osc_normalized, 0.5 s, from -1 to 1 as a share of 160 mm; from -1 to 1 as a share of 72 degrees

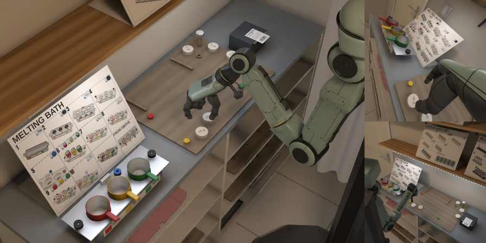R 470 -198 111, 1 1 -100, 100 0 1, 36, tips 19 18 149, 20 94 150, 8 53 90, -14 48 80. Base. Camera 479 1080 1422, 3 -69 -72, -100 -4 0

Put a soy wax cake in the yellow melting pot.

[-0.032, -0.031, -0.054, 0.000, 0.000, 0.000, 0.38, 0.000, 0.000, 0.000, 0.000, 0.000, 0.000, 0.000, 0.000, 0.000, 0.000, 0.000, 0.000, 0.000, 0.000, 0.000]
